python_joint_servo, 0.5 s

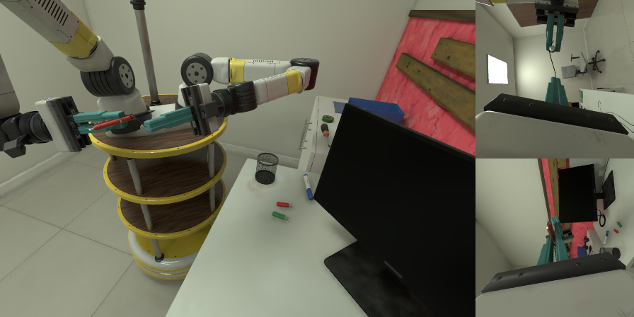R joints 29 28 -15 139 77 101 -91, 448 -147 360, 46 88 15, 20 7 -98, 8. L joints 62 79 87 137 -17 -3 -1, 515 -86 367, 33 -95 0, 32 11 -94, 0. Camera 938 -121 571, -72 39 -58, 45 89 5
right.servo_j([0.507, 0.488, -0.259, 2.432, 1.343, 1.755, -1.592])
right.gripper.move(0.008)
left.servo_j([1.083, 1.386, 1.516, 2.385, -0.296, -0.057, -0.010])
left.gripper.move(0.000)

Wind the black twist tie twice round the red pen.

right.servo_j([0.487, 0.449, -0.190, 2.412, 1.450, 1.830, -1.634])
right.gripper.move(0.000)
left.servo_j([1.081, 1.401, 1.527, 2.364, 0.116, -0.010, 0.390])
